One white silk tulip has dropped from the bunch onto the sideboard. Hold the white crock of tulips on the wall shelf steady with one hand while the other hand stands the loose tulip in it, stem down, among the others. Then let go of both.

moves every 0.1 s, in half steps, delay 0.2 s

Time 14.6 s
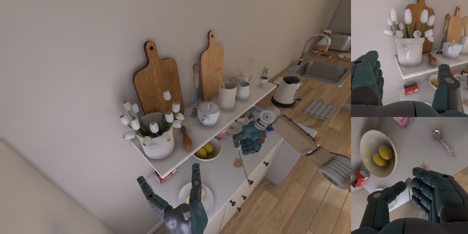C540 R582697402467594508594534490015t500477679i543518683m514518683r486518683l457518683e648656330 L485628317466500594594500534156t500597680i543407683m514407683r486407683l457407683e535691210

R500490494 L502494494
R497480487503502503500
R493460481507502506500
R485432469508502508500
R475408460512500509500
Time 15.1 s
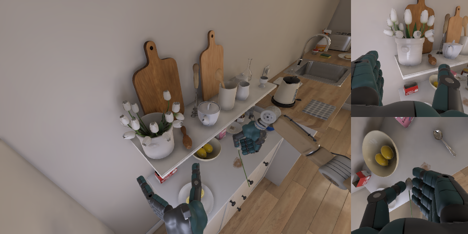C540 R581694401465593510593535490015t500477679i543518683m514518683r486518683l457518683e649656330 L485627317466500594594500534156t500597680i543407683m514407683r486407683l457407683e535691210

R469392454514498510500
R465384453514496508500
R462380457514494508500
R461380461517492507500
R460380464519490507500
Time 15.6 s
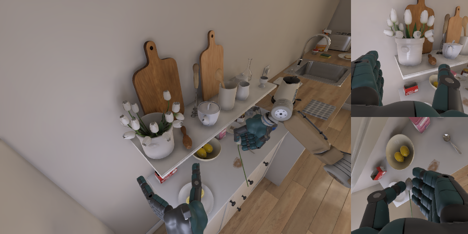C540 R574671392459589520590543495015t500477679i543518683m514518683r486518683l457518683e653655330 L485627317467500594594500533156t500597680i543407683m514407683r486407683l457407683e535691210

R459380468519490507500
R458380470519490507500
R458380470520490510500
R458380472522490510500
R458382472522490510500
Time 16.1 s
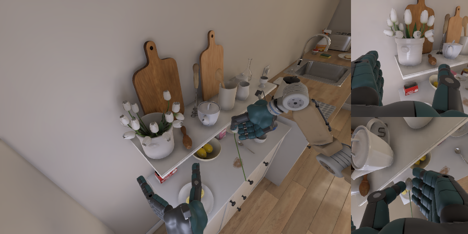C540 R562636383450580533587549513015t500477679i543518683m514518683r486518683l457518683e645645335 L485627317466500594594500534156t500597680i543407683m514407683r486407683l457407683e535691210

R456382472522488510500
R453384473522488510500
R453384473522490512500
R453384473521490514500
R452384471521490514500
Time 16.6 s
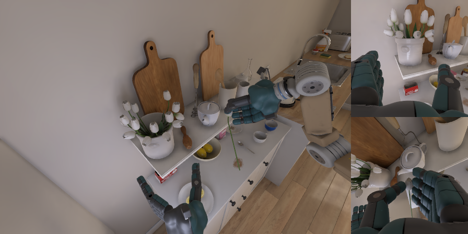C540 R550604377440568542580551532015t500477679i543518683m514518683r486518683l457518683e631631338 L485627317466500594594500534156t500597680i543407683m514407683r486407683l457407683e535691210

R451384473522490512500
R450388470520490511500
R448388472519490513500
R448388472519492513500
R446388471519492513500
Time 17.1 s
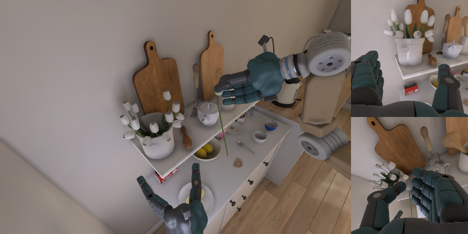C540 R536573370429552547570552549015t500477679i543518683m514518683r486518683l457518683e616615337 L485627317466500594594500534156t500597680i543407683m514407683r486407683l457407683e536691210

R444388471519492513500
R441390472520494511500
R439394473520494511500
R432398474524494512500
R426402476528496512500
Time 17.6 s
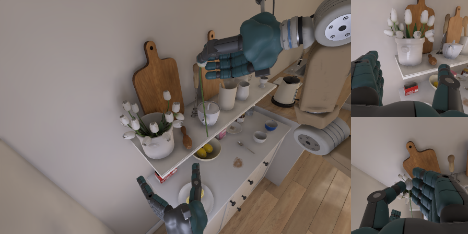C540 R520543364421536549561549562015t500477679i543518683m514518683r486518683l457518683e602597330 L485627317466500594594500534156t500597680i543407683m514407683r486407683l457407683e536691211

R418408480532498513500 L500498500
R411424485540498513500 L497496512
R405444491546500512500 L492496531
R409472501550498515500 L482496559
R422502512546496514500 L475496578
